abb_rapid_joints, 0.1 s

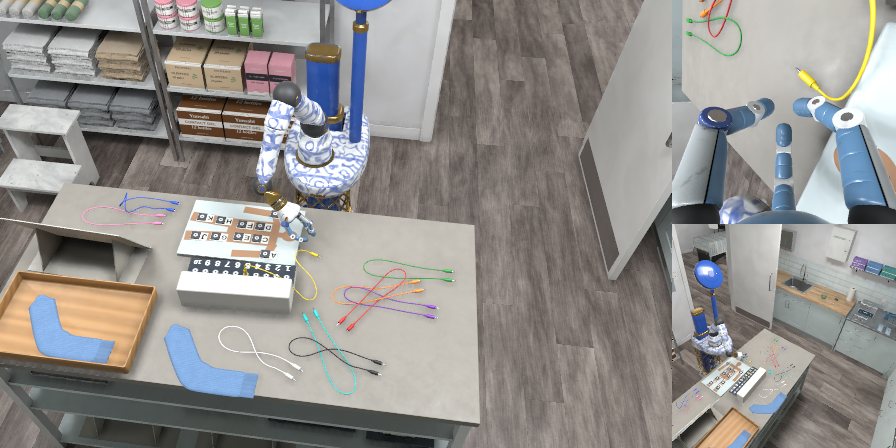R joints 16 30 -3 120 64 54 38, 481 48 73, 20 68 -70, -21 -67 -71, 23, tips 0 -20 147, 17 9 147, -17 10 146. Torso joints 531. Base. Camera 1863 322 1796, -64 -8 -76, -14 99 1
MoveAbsJ [16.2,30.2,-2.7,120.5,63.9,54.1,37.7], vmax, fine, tool0;
g_MoveTo 23.2;
Set_thumb [0.0,-19.9,146.8];
Set_index [16.8,9.5,146.7];
Set_middle [-17.0,9.6,146.5];
Set_torso [530.7];
Set_base [0.0,0.0,0.0];

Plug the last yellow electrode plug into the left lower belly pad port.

MoveAbsJ [13.7,37.3,-2.0,110.0,57.5,57.8,39.4], vmax, fine, tool0;
g_MoveTo 26.7;
Set_thumb [0.0,-20.3,147.1];
Set_index [18.3,10.4,146.7];
Set_middle [-19.0,10.6,146.5];
